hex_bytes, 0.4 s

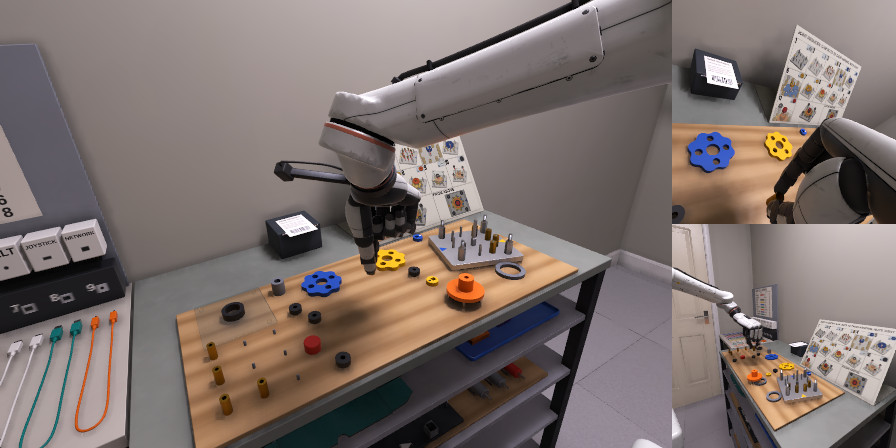R 40 329 553, 0 100 3, 28 -2 96, 0, tips 22 51 176, 23 80 178, 9 64 89, -15 60 80, -31 59 73. Base. Camera 1257, -3 42 91, 100 8 0

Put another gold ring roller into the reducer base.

4DAB647A17F37F2930FFF800800800800800800800800800800800800800800800800800800
